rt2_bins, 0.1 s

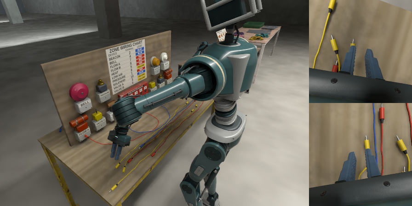R 361 -263 61, 10 -48 -87, -98 -19 -1, 20. L 356 469 58, -5 51 -86, 100 8 -1, 20. Base. Camera -206 844 744, 53 -68 -51, -80 -60 -3

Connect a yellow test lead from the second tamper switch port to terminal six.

0 126 124 126 127 129 124 209 125 129 126 128 128 134 208 128 128 128
